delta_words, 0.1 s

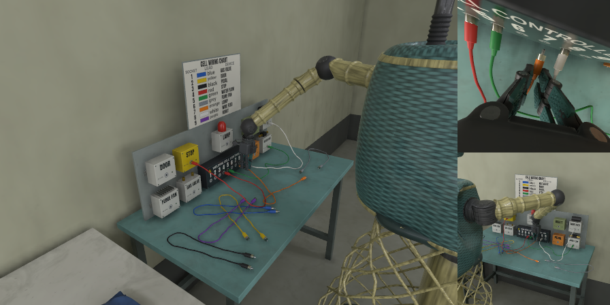R 69 713 1452, -8 100 5, 59 0 80, 14. Base. Camera 775, -1 40 92, 100 3 0

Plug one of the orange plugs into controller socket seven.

R left 9 away 4 tipaway 0 close 14
